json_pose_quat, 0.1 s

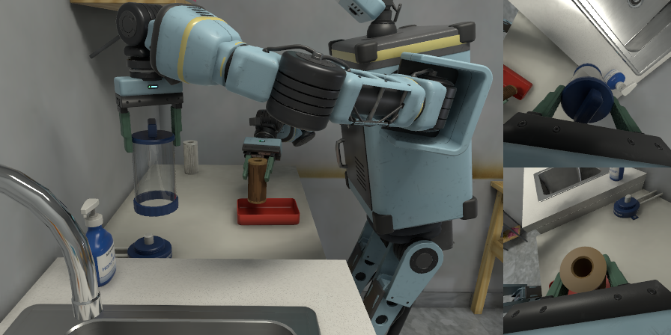R 342 -28 985, 20 76 -62, 96 -26 -1, 53. L 545 310 1174, 1 -1 -100, 87 50 0, 80. Base. Camera 366 1025 1369, -1 -95 -32, -100 1 1
{"right": {"position": [0.342, -0.028, 0.985], "rotation": [0.268, -0.716, -0.544, -0.346], "gripper": 0.053}, "left": {"position": [0.545, 0.310, 1.174], "rotation": [0.005, 0.500, 0.866, -0.003], "gripper": 0.080}, "base": [0.000, 0.000, 0.000]}

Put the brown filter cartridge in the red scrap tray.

{"right": {"position": [0.340, -0.029, 0.962], "rotation": [0.268, -0.716, -0.544, -0.345], "gripper": 0.044}, "left": {"position": [0.545, 0.310, 1.175], "gripper": 0.071}}
